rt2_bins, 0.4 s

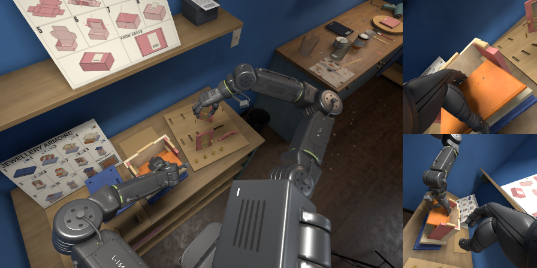R 438 -251 473, 11 17 -98, 55 81 21, 33, tips 12 17 104, 20 62 105, 5 62 105, -8 34 55, -18 33 50. L 473 -38 245, 3 0 -100, -99 13 -3, 81, tips 13 13 102, 18 -94 101, 3 -92 105, -10 -92 101, -23 -85 87. Base. Camera 148 103 1069, 34 -41 -85, -73 -68 4

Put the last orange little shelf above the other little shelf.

0 128 128 128 128 128 128 152 128 128 128 128 128 128 128 128 128 128 128 128 128 128 128 143 127 124 128 128 128 9 128 128 128 128 128 128 128 128 128 128 128 128 128 128 128 128 128 128
